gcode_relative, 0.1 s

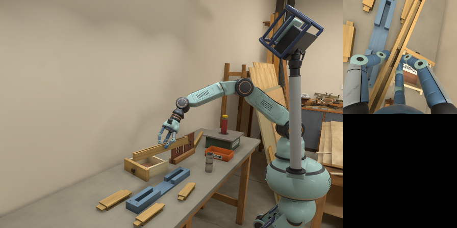R 517 514 200, 12 60 -79, 98 -19 1, 11, tips 0 -31 145, 5 1 146, -5 1 146. Base. Camera -157 1456 617, 54 -82 -21, -83 -55 3

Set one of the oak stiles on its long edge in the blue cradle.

G91 G1 X-11.6 Y19.4 Z-18.5 A-0.1 B0.0 C2.2 S33.0
